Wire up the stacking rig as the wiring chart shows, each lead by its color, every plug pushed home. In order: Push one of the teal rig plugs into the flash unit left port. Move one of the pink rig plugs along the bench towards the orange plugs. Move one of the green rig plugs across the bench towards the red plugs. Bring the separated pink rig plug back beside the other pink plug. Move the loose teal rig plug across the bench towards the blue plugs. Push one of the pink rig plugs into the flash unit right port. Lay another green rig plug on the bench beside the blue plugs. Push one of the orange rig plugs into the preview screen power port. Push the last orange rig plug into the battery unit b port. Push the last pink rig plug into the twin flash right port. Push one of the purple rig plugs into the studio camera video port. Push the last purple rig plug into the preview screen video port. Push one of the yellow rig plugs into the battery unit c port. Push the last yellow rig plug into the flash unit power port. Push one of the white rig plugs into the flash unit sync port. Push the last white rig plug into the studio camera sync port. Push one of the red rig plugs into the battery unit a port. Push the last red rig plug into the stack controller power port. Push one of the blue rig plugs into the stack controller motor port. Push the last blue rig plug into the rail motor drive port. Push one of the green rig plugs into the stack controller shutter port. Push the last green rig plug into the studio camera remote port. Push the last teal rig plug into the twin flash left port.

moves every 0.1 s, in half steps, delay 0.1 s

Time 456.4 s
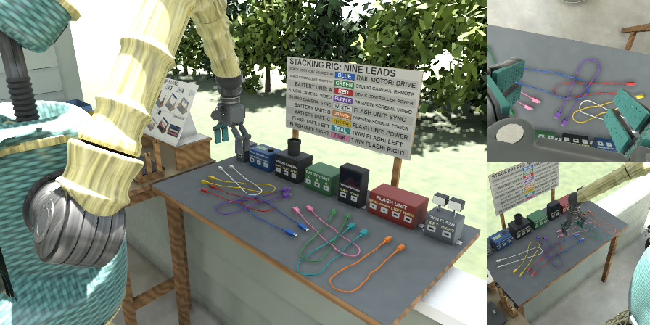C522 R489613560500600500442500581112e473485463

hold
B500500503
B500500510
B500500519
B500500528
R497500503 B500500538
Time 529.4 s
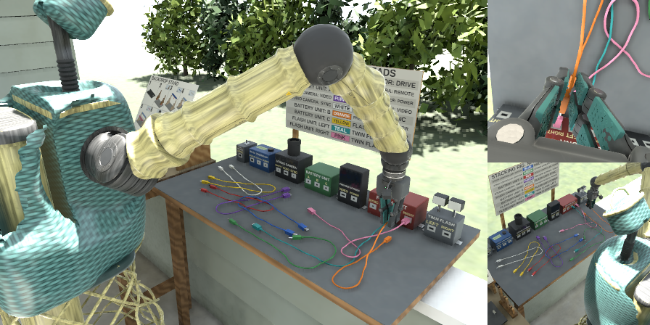C522 R609654521507600506435500576012e537521452

R431486607e490468579
R431514607e495482588
R435534605e501496594
R442554601e507512599
R453562594e511524600
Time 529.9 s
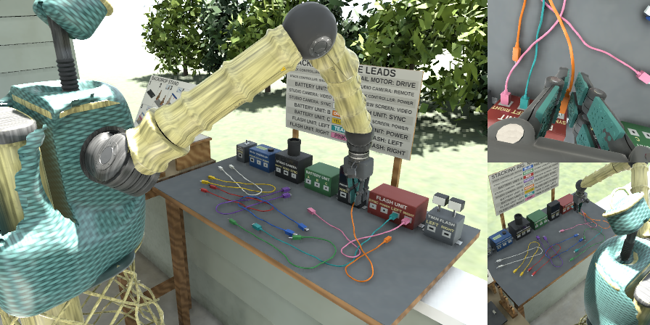C522 R591656550507600506434500575012e536517478

R476564580e516536585
R499558562e520542565
R513544540e518540540
R516530522e514530520
R511514509
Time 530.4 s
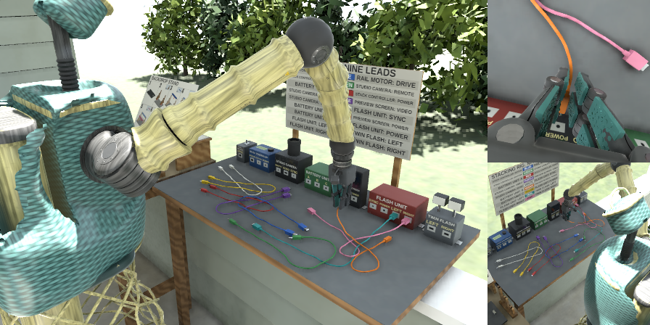C522 R588671567507600506434500575012e541526494

hold
hold
hold
hold
R502500504
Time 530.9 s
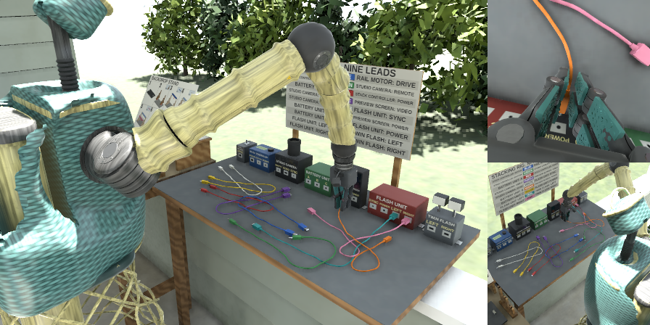C522 R589672568507600507434500575012e541527494

R503498508
R505498510
R506500508
R506500508
R505500510
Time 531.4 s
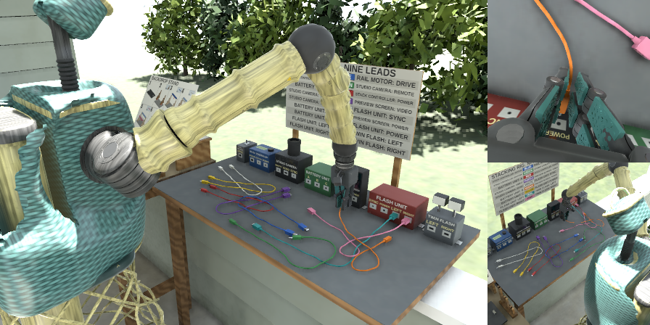C522 R590672570507600507434500575012e542528495

R503500508
R503500508
R505498510
R506498508
R506498508
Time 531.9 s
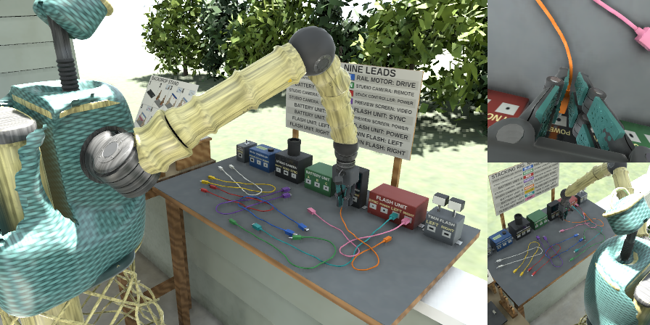C522 R592672572507600507434500575012e542529497

R506498508
R505498507
R505500507
R506500508
R508500507
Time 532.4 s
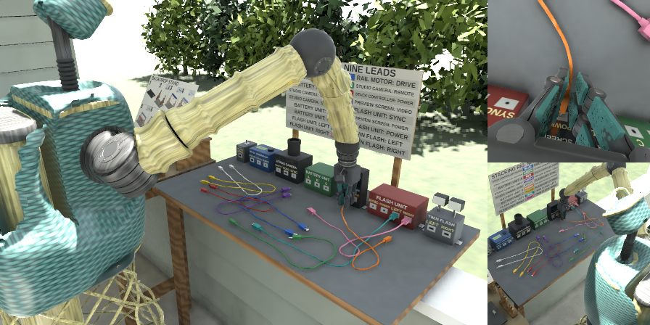C522 R593672574507600506434500575012e543531498

R506500505
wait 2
R505500504
R508500507
R511500509
R512500510
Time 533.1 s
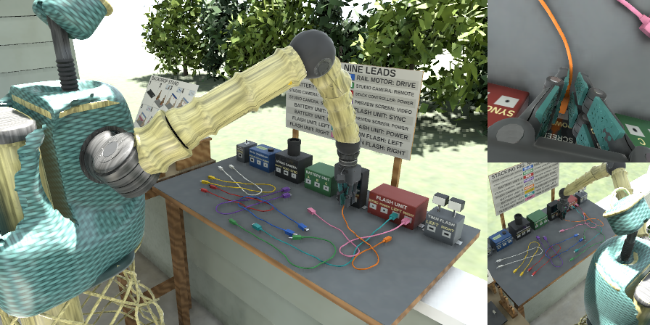C522 R594672574506600506434500575012e543532498

R514500512
R514500512
hold
R512500510503500497500
hold
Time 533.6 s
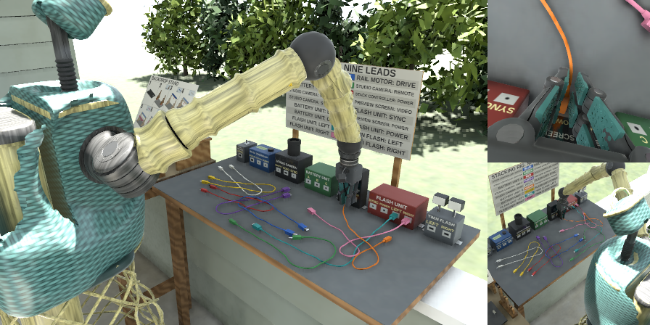C522 R595672575506600506434499575012e543533499

hold
R505500504
R500500500501500496514
R498500499
hold
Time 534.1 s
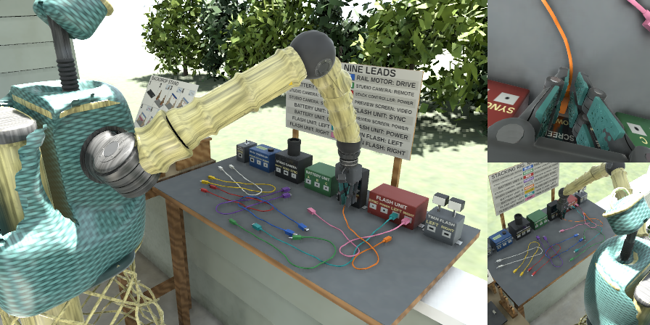C522 R595672575507600506433500574024e543531499

R498498499
R498494499
R492482493
R488468487500500500509e494478474
R490464475
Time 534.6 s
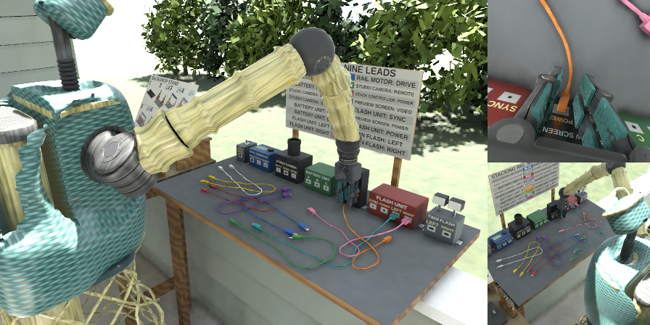C522 R593669574508600506433500575035e542528496

R500468460499502502500
R517484435497502503500
R530494410496502505500
R537504390495504506500e514510417
R544506382495504506500
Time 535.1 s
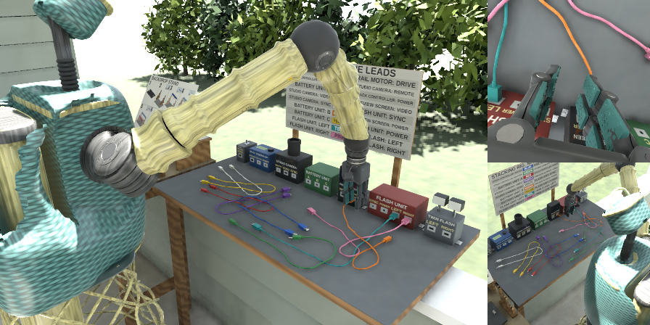C522 R599665554505600504435500576035e542526480

R544508382495502506500
R543506389496502505500
R536508404496502505500e507520434
R530510420496502502500e506520447
R520512446497502500500
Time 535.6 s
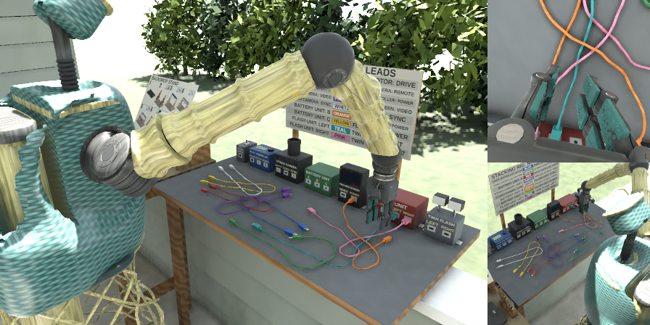C522 R610667525501600501436499577035e545531460

R513510466497502500500
R506506484
R500500497
hold
hold
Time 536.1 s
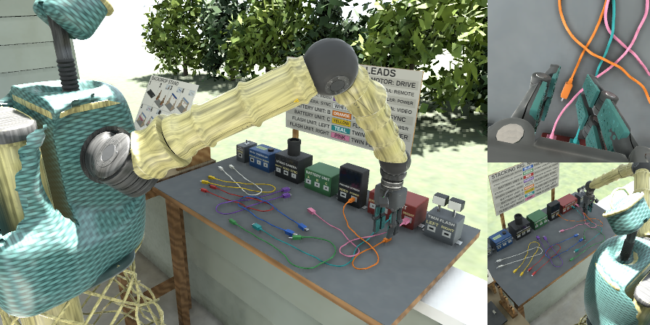C522 R611669521500600500437500578035e545533458

R502510507500506500492
R504522511500512500500
R504528511500512500500
R502526507500508500500
R500520503500504500500
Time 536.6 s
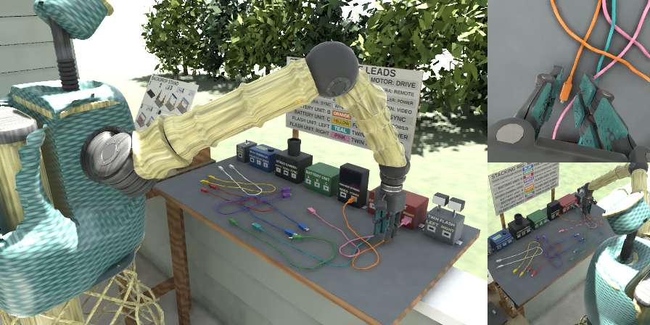C522 R612675523500600500443500582027e547535462

R499516502
R499516502
R500514500
R500510500
R497504500
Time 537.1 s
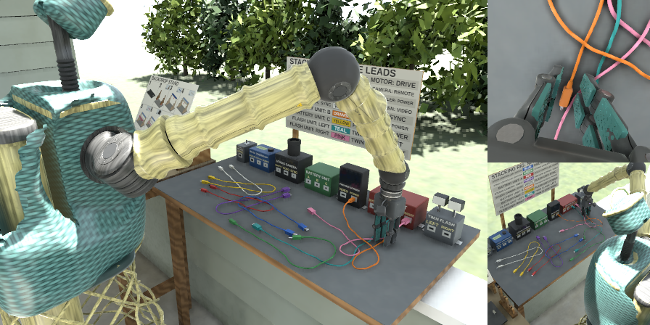C522 R613679523500600500444500583027e548538464

hold
R497500500
R499500502500500500473
hold
R498500499
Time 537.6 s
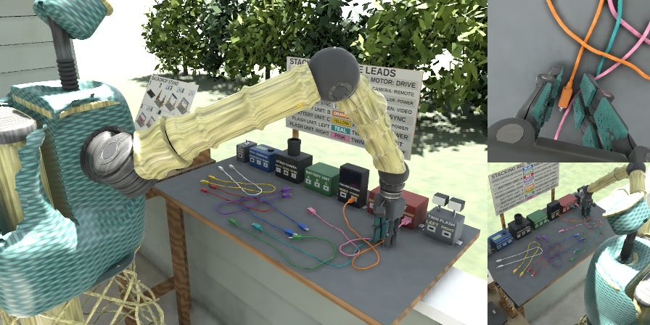C522 R612679523500600500444500583014e548538464

hold
hold
hold
hold
hold
hold
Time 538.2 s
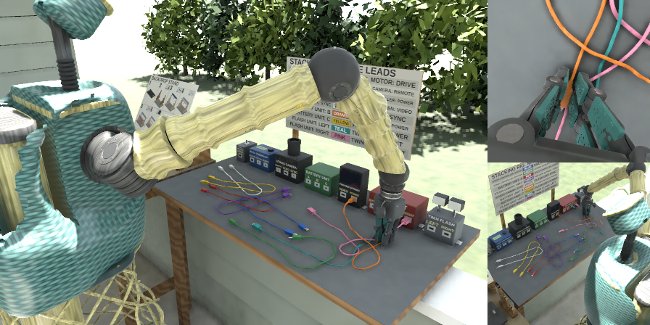C522 R612679523500600500444500583013e548538464

hold
hold
R499476502
R499450502e487476481
R499422502e480462475
R496406505e474452478
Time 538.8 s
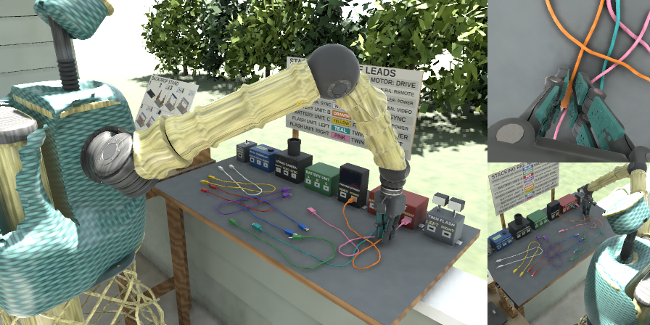C522 R612672523500600500444500583012e546533461

R481406526e471446494
R462416550499498502500e470446511
R444422573499496502500e468444528
R430428590500494500500e467446541
R423436598500494500500e468448549
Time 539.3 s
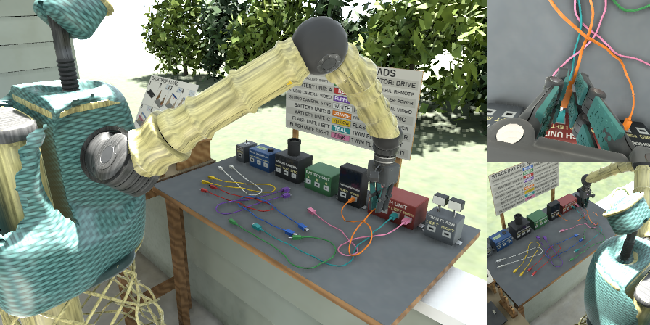C522 R603649535500600500442500582012e537518465

R421448601499492502500e471456555
R417466605499492502500e476466564
R416488610502494501500e480478572
R418514607502494501500e485490582
R418534604502494501500e491502590
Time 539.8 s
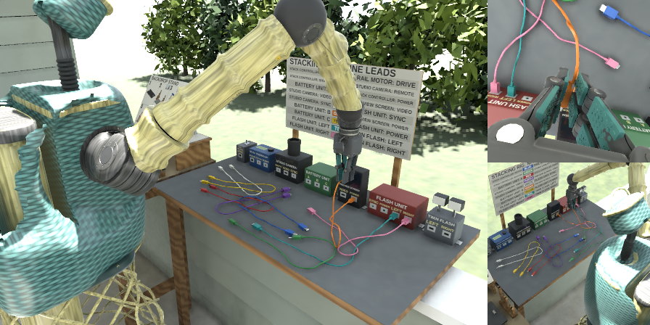C522 R581640563500600500437501578012e530509484

R422554599502494501500e495514594
R428566596502494501500e497526598
R437576594503494500500e500538601
R450580592501494498500e503548600
R470580580
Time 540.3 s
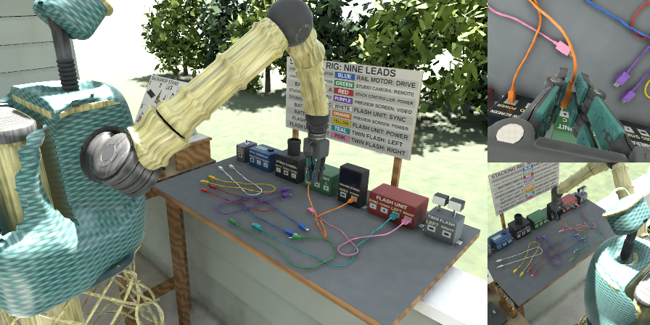C522 R562657589500600499433500574012e529517512

R493572566503498500500
R509554542
R517536523
R513518509
hold
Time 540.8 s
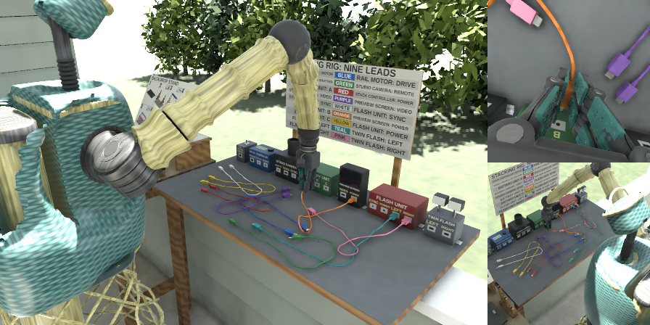C522 R562672602500600500431500573012e532528523

hold
hold
hold
hold
R500500500
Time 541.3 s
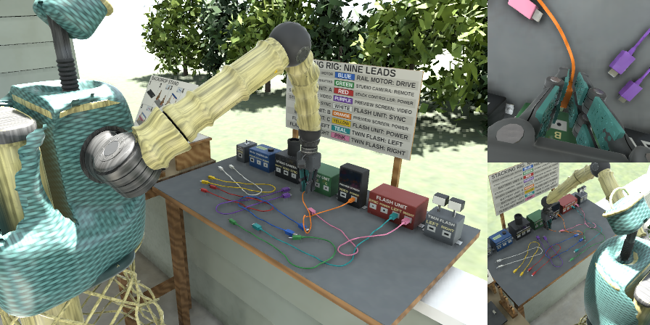C522 R562672602500600500431500573012e532528523

R500500500
hold
R500500500
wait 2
R505500510
R511500518
R514500523
R516498522
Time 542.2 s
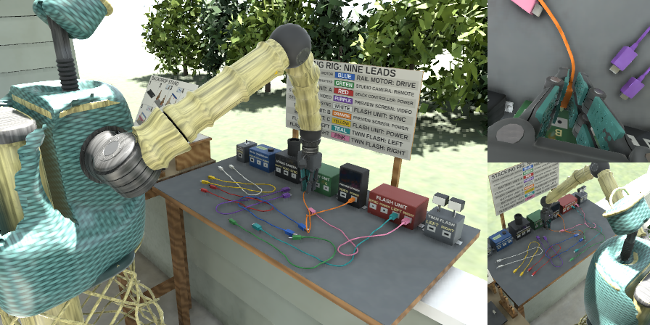C522 R564672604500600500432500573012e532530525

R511498515
R509500511
R509500508
R511500509
R512500510
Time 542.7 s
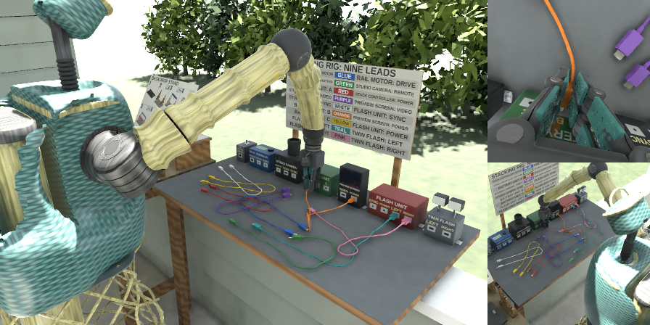C522 R566672608500600500431500573012e533533527

R514500512
R515500513
R517502514
hold
hold
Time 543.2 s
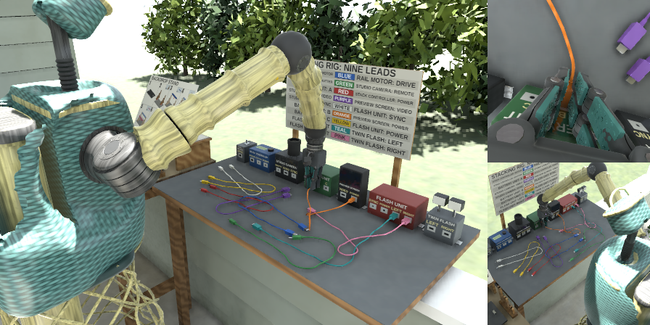C522 R568672609499600499431500573012e534534528

R505502504
R501502498501500498514e501496493
R500500497e502498494
R498500499e500498497
Re500500500
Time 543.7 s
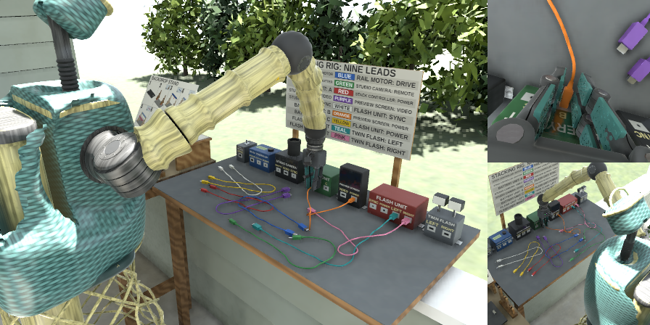C522 R568672609499600500431500573026e534534527

R497496500
R494482495
R488468487501498498500
R487464478501490498500
R492474467500480500500
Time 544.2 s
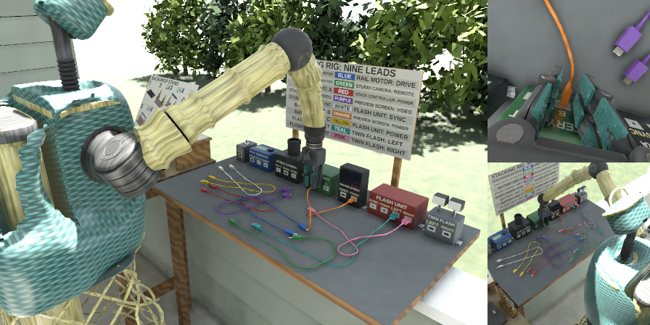C522 R566667607500600501430500572026e532528523

R499488449499466502500
R504498432499450502500e526494427
R507500416500436500500e533500410
R506502407500430500500e535504401
R507506406497428500500e532510398
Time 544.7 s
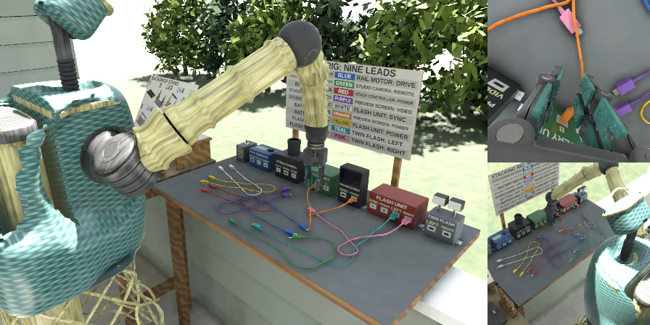C522 R567665590500600501406500535026e539527502

R509508407497426500500
R508508412499430502500
R507508416500436500500
R506508426500444500500
R504510440499454502500e514520432
